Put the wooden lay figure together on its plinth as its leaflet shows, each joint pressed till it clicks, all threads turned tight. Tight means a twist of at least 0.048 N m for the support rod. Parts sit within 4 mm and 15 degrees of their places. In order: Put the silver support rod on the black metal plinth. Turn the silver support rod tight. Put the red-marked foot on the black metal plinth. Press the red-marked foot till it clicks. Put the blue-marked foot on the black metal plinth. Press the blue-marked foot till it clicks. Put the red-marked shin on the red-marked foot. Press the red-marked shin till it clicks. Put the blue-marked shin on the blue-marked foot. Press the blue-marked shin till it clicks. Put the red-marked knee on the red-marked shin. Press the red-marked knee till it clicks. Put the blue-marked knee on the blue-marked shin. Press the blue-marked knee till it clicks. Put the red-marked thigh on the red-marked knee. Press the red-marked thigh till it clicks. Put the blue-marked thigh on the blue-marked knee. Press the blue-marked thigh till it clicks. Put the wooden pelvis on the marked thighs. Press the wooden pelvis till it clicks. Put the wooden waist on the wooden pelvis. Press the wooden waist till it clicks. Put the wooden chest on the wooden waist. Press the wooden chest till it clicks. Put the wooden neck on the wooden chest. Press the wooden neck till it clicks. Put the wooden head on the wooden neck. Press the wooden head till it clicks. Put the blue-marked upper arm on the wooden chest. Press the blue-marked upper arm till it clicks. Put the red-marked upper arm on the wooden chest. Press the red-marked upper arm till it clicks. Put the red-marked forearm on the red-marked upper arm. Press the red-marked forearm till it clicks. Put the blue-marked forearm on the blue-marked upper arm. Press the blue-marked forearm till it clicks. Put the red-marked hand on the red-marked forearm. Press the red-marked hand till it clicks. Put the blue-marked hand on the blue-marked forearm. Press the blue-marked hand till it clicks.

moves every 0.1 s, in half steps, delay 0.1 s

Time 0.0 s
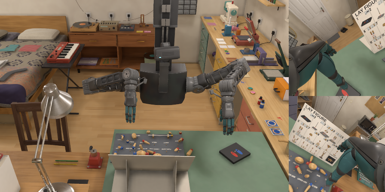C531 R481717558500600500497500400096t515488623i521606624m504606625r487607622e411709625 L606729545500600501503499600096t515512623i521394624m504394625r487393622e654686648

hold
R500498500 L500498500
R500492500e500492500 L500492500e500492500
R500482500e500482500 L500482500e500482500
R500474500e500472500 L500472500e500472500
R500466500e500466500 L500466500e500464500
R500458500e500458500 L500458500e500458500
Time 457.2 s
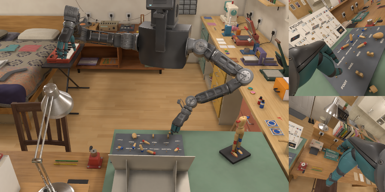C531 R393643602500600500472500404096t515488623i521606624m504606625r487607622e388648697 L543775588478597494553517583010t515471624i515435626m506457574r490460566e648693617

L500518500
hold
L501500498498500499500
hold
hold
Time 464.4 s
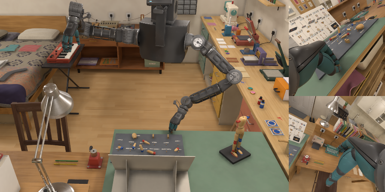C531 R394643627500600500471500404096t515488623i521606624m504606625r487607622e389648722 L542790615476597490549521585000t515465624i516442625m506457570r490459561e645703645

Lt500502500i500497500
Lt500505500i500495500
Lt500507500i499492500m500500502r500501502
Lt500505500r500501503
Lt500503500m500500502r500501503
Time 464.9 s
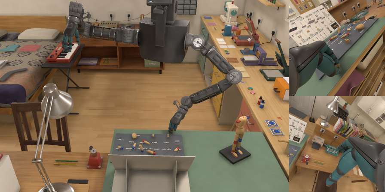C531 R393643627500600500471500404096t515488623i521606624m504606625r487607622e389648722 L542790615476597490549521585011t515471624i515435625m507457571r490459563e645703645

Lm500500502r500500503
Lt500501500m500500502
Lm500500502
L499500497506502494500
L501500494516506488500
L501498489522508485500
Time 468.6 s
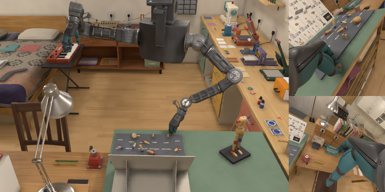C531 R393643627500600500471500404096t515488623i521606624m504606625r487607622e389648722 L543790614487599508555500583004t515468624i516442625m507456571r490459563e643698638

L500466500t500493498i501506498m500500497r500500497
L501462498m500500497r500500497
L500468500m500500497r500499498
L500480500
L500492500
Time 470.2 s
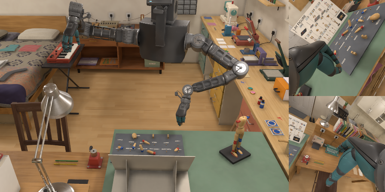C531 R394643627500600500472500404096t515488623i521606624m504606625r487607622e389648722 L560765604514599492546500589003t515467624i516442626m507456566r490458558e651685638

L575438454483484464500t501492498
L575440454484486462500
L573440453485486460500
L573442453487484461500
L576442452489484462500
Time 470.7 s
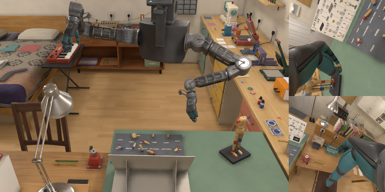C531 R393643627500600500471500404096t515488623i521606624m504606625r487607622e389649722 L580749592546587483534500594004t515467625i516442626m507455565r490457558e653679637

L578444453489486462500
L576444452489486462500
L577446451490486460500
L578446449491486461500
L579450452492484459500e499484493
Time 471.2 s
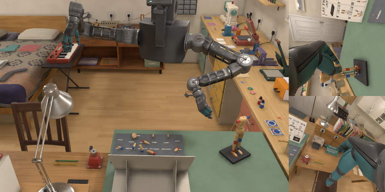C531 R394643627500600500472500404096t515488623i521606624m504606625r487607622e389649722 L601734579574565483522500597004t515467625i516442626m507455565r490457558e654675638

L579450450492484459500
L579452450494486460500
L581454451496486461500
L579458452495486463500
L573466453496488466500
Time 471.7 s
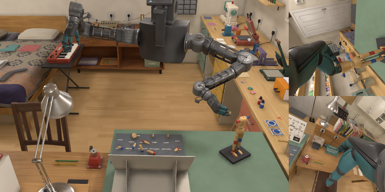C531 R394643627500600500471500404096t515488623i521606624m504606625r487607622e389648722 L622721567593535491510500600004t515467625i516442626m507455565r490457558e654672637

L565476460498490470500
L547488471499492477500
L528498481499496486500
L512502491499498493500
L504500497499500497500
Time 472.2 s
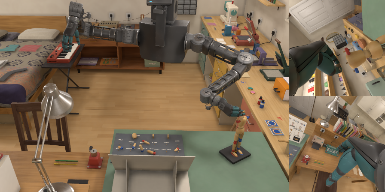C531 R393643627500600500471500404096t515488623i521606624m504606625r487607622e389648722 L634716559599516497503500600004t515467625i516442626m507455565r490457558e653673636

L500500500
hold
hold
L499502502
L499508502503500499500
L499512502505500498500
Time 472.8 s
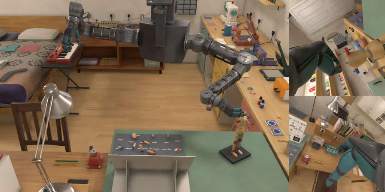C531 R394643627500600500471500404096t515488623i521606624m504606625r487607622e389648722 L634716559599515497503501600004t515467625i516442626m507455565r490457558e653673636

L501512503507500499500
L501512503
L501512503504500500500
L499510502
L499508502503500499500
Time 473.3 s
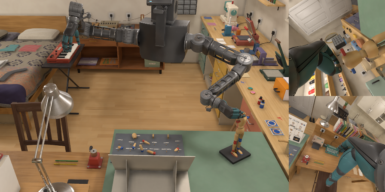C531 R393643627500600500471500404096t515488623i521606624m504606625r487607622e389648722 L634719560599514498503496600004t515467625i516442626m507455565r490457558e653674636

L500508500
L500510500
L500512500
L498512499
hold
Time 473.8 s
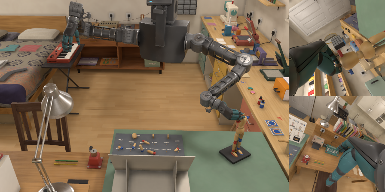C531 R393643627500600500471500404096t515488623i521606624m504606625r487607622e389648722 L634722560599514498503495600004t515467625i516442626m507455565r490457558e652675635

L500502500
Lt502494498i501506498
Lt502496499i501504499m500500501
Lm500501502r500501501
Lt501497499i500502499m500500501r500500501
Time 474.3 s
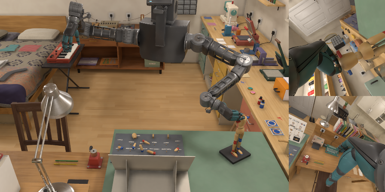C531 R394643627500600500471500404096t515488623i521606624m504606625r487607622e389648722 L634722560599514498503495600004t515468624i516441626m507456566r490458558e652675635

Lt499500500i500501500m500500499r500499500
Lt499502500i499498500r500499499
Lt500504500i500496500
Lt500507500i499492499m500500502r500501502
Lt500505500m500502504r500502504
Lt500501500i499496500m500502505r500501505
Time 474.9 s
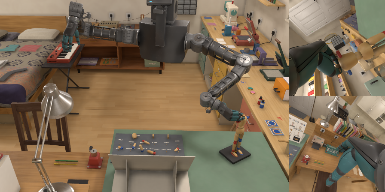C531 R393643627500600500471500404096t515488623i521606624m504606625r487607622e389648722 L634722560599514498503495600012t515473624i515436626m507456566r490458559e652675635

Li500499500m499501504r500501505
L497498501m499501503r500501504
L493492501i500501500m500500502
L488484501500504504500m500500502
L486476501499508511500m500500502r500500501
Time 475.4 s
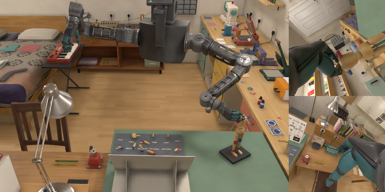C531 R393643627500600500471500404096t515488623i521606624m504606625r487607622e389648722 L634721560599514498503495600012t515473624i515433626m506458571r490460565e652674635

L489474503499512518500m500500502
L495478502502518526500m500499502
L503482504503522531500
L505482503505524532500
L507482504505524532500
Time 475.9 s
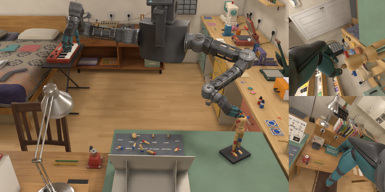C531 R394643627500600500472500404096t515488623i521606624m504606625r487607622e389648722 L632717560593534485518496598012t515473624i515434626m507457574r490460566e660666645

L508482502507524533500
L512484504507524533500
L511484501510526533500
L512486504512526532500
L512486502513524530500
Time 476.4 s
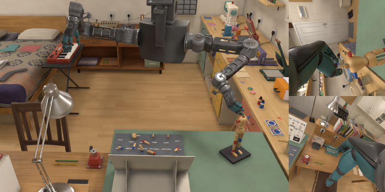C531 R393643627500600500472500404096t515488623i521606624m504606625r487607622e389648722 L633713560575560470539497592012t515473624i515434626m507457574r490460566e667655661

L512488502513524530500e513480559
L512488502515524531500e507482549
L512488502518524530500e504482539
L515490501519526528500e503482531
L515490501519526528500
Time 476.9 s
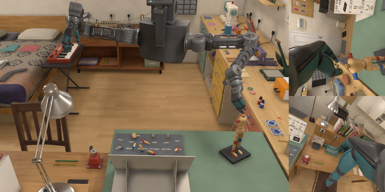C531 R394643627500600500471500404096t515488623i521606624m504606625r487607622e389648722 L635711561550580467558497581012t515473624i515434626m507457574r490460566e669650673

L515490501520524527500
L515494501522524526500
L513494500522526526500
L514496499523526524500
L513500500524526522500
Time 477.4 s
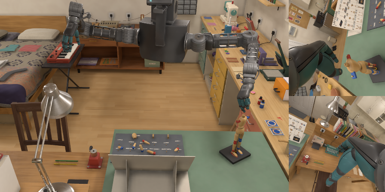C531 R394643627500600500471500404096t515488623i521606624m504606625r487607622e389648722 L638709561524594475574499567012t515473624i515434626m507457574r490460566e669650672

L512502499524526522500
L512504499527526521500
L508508498528524520500
L506510497529524518500
L506512497528524515500
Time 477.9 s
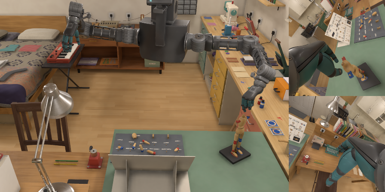C531 R394643627500600500471500404096t515488623i521606624m504606625r487607622e389648722 L640711561502600494587501549012t515473624i515434626m507457574r490460566e667655660

L505512496529524513500
L502510496524522511500
L502508496519516508500
L503504499512510504500
L500502500506504501500
